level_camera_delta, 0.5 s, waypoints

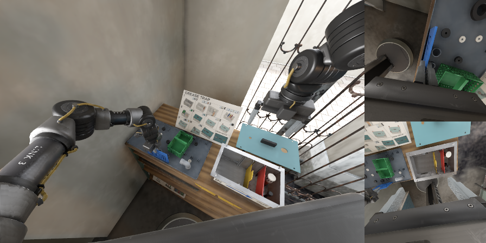R 301 337 279, 0 100 0, 89 0 -45, 110. L -162 687 381, 0 100 1, 45 -1 89, 4. Base. Camera 798, 0 74 67, 100 0 0

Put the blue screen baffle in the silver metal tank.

L500480499500500500496 B500500500
